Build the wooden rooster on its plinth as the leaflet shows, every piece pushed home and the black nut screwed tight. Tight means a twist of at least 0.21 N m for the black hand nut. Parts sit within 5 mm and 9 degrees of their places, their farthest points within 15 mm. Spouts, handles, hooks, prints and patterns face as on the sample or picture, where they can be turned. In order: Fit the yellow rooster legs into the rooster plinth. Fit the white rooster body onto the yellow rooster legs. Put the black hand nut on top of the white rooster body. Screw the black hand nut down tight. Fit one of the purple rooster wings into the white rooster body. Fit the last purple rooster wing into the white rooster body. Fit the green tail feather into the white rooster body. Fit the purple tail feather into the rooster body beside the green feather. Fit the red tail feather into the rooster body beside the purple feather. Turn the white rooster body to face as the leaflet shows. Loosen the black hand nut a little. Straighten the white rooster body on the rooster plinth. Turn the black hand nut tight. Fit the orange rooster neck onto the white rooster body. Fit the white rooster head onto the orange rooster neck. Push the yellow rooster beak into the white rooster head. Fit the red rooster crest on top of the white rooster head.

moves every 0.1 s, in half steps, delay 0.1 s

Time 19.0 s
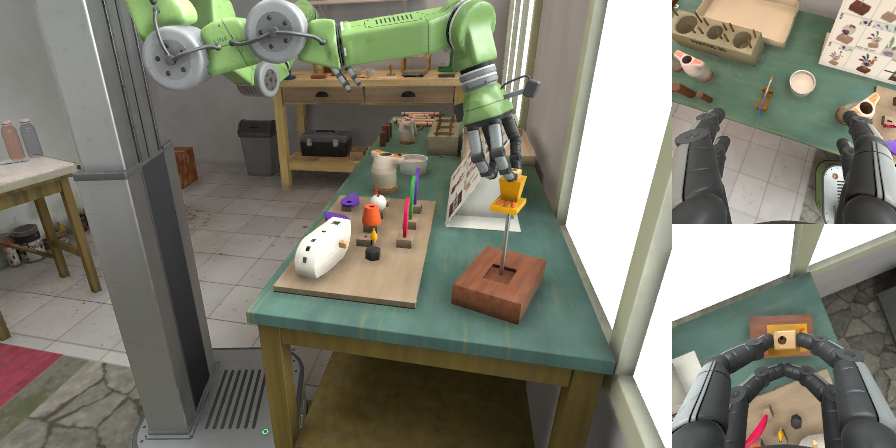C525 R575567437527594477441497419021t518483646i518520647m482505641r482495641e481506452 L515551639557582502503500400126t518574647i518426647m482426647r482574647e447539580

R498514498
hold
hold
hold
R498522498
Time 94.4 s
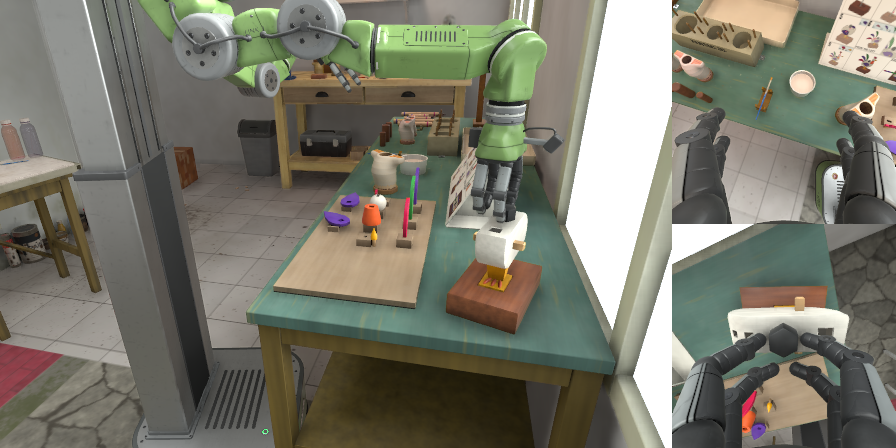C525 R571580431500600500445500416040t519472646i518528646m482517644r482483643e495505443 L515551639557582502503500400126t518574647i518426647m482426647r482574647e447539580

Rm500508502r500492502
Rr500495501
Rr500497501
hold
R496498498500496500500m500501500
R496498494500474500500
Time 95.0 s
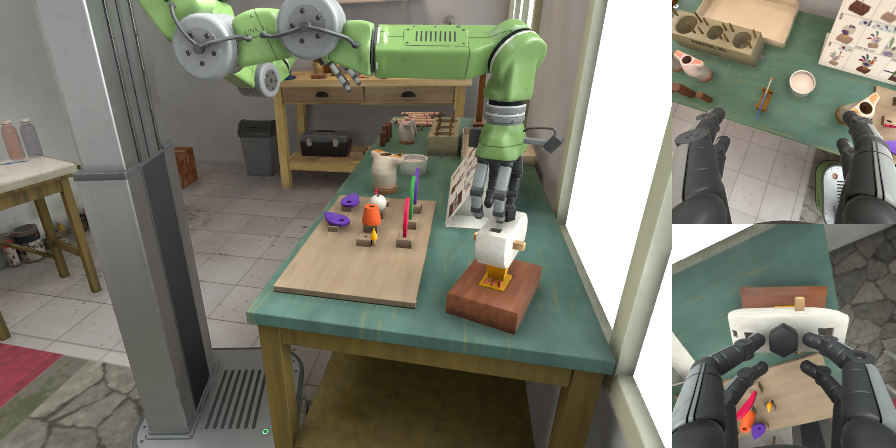C525 R571580431500600500445500416041t519472646i518529646m482527646r482472646e495505443 L515551639557582502503500400126t518574647i518426647m482426647r482574647e447539580

R493498490500446500500
R493500486500420500500
R495498484500402500500
R497498484500392500500
R501496484500390498500
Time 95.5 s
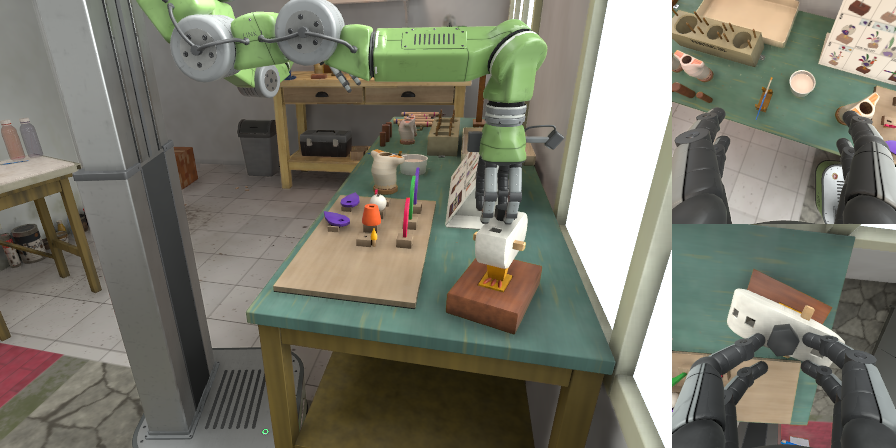C525 R570580429500600500495500400041t519472646i518529646m482528646r482472646e495507442 L515551639557582502503500400126t518574647i518426647m482426647r482574647e447539580

R503498484500390500500
R507498484500390500500
R509498487500390500500
R511498489500390500500
R514498493500390500500
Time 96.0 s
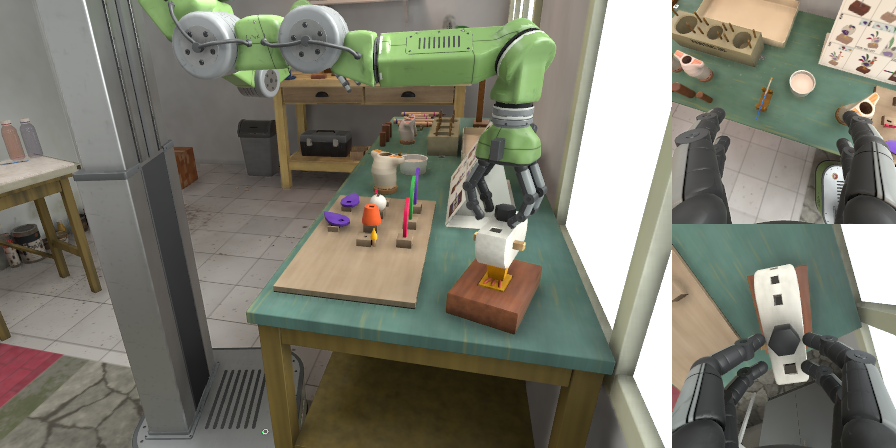C525 R572580425500600500581500441041t519472646i518529646m482528646r482472646e496510440 L515551639557582502503500400126t518574647i518426647m482426647r482574647e447539580

R514498495500390498500
R514498499500390498500
R512498503500390500500
R512498507500390500500
R511498509500390498500
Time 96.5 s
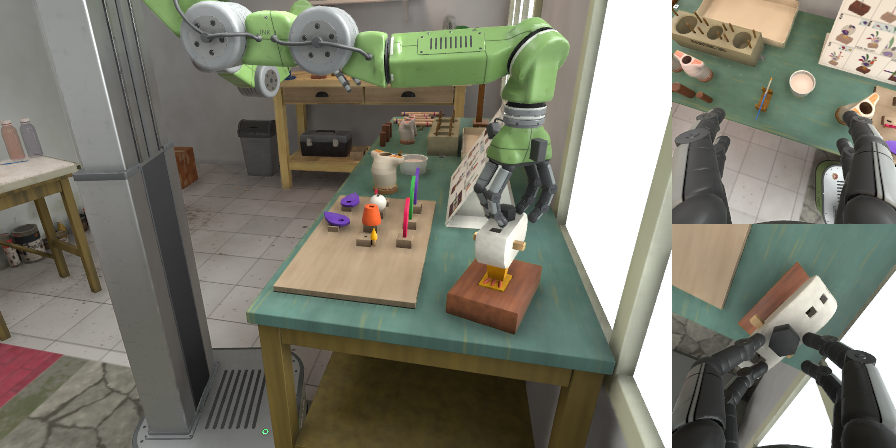C525 R576580424500600500593500536041t519472646i518529646m482528646r482472646e501510439 L515551639557582502503500400126t518574647i518426647m482426647r482574647e447539580

R509498512500390498500
R507498514498390500500
R503498514498390500500
R499498516500390500500
R495500516500390500500
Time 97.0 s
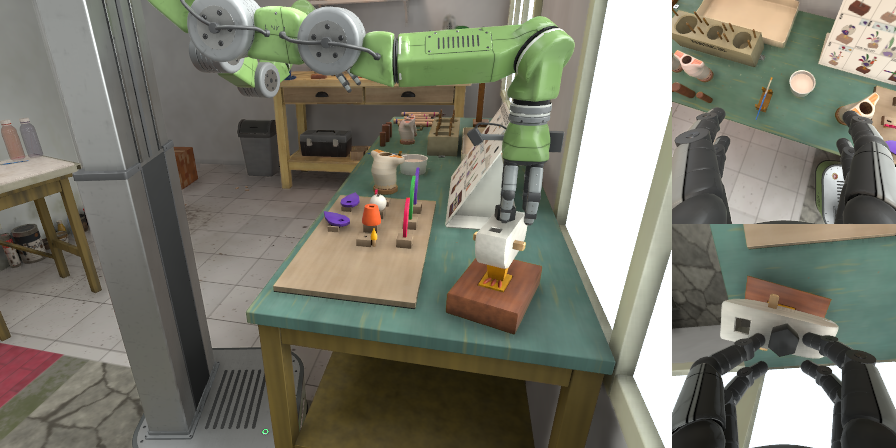C525 R579580428500600500521500598041t519472646i518529646m482528646r482472646e503511441 L515551639557582502503500400126t518574647i518426647m482426647r482574647e447539580

R493500516500390500500
R491498515500390500500
R487498513500390500500
R484498509500390498500
R482500507500392500500t499502500i500498500m500498500r500503500
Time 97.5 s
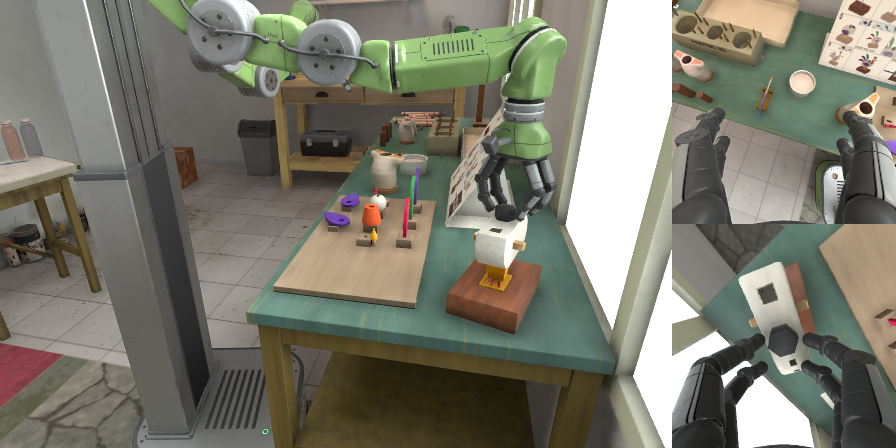C525 R578580432500600500430500571041t519472646i518529646m482528646r482472646e501515443 L515551639557582502503500400126t518574647i518426647m482426647r482574647e447539580

R484498505500406500500t499507500i500493500m500492500r500508500
R486498503500428500500t500511500i500489500m500489500r500511500
R490500501500460500500t500502500i500496500m500496499r500504499
Rt500512496i500481494m500481493r500519493
R496500500500498500500t500525488i500466482m500467482r500533482
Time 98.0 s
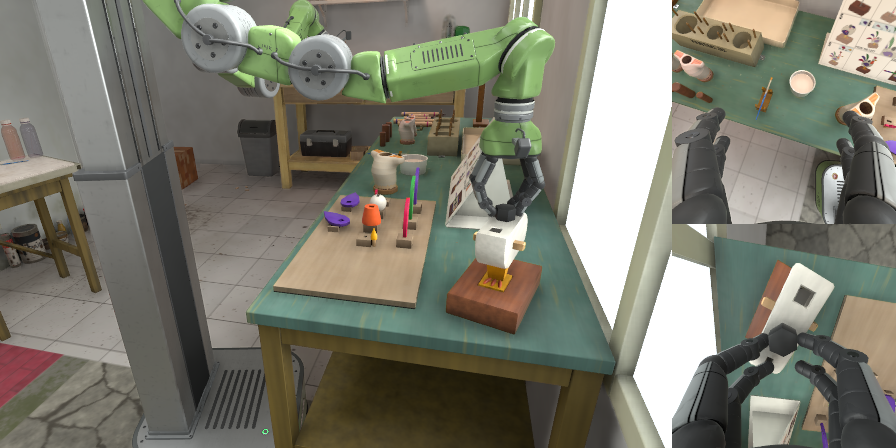C525 R575580433501600500400501507028t519478647i518522646m482520646r482480646e498520444 L515551639557582502503500400126t518574647i518426647m482426647r482574647e447539580

Rt500534481i500456471m500458472r500542472
Ri500458473m500471481r500529480
Rt500535481i500455471m500470480r500530480
Rm500471481
hold
R498496498500504500500i500455472
R500496498500522500500
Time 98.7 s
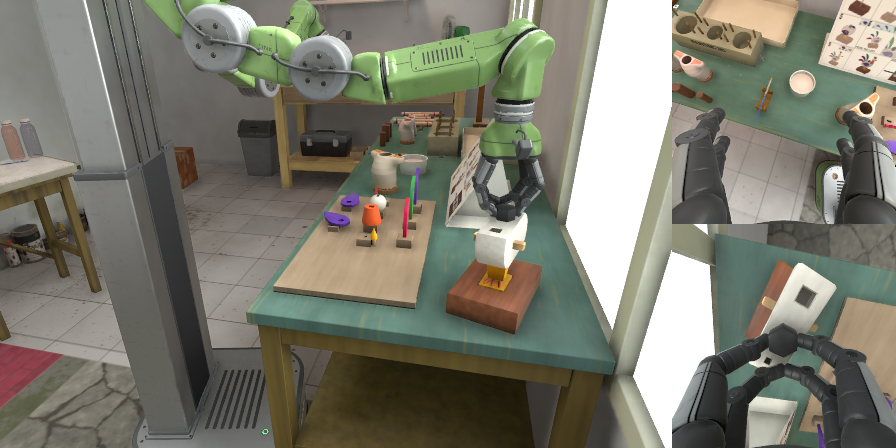C525 R575580433500600500400500506023t519480645i518519645m482505640r482496640e498520444 L515551639557582502503500400126t518574647i518426647m482426647r482574647e447539580

R504498498500544500500t500533483i500456473m500471481r500528481
R506498496500568500500
R508498494500582500500t500532484i500457474m500473482
R508498492500590500500r500527482
R505498490500590500500t500531484i500458475m500474482
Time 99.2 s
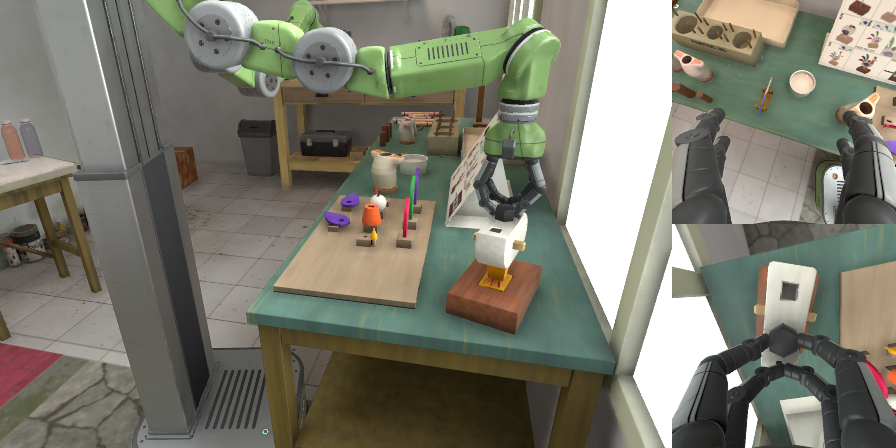C525 R577580433500600500412500548023t519480645i518519645m482505641r482495641e500517443 L515551639557582502503500400126t518574647i518426647m482426647r482574647e447539580

R503498490500576498500t500531485i500459476m500474483r500526483
R502498492500560498500t500530485m500475484
R498498494500534500500i500459477r500525484
hold
Rt500529486i500460478m500476485
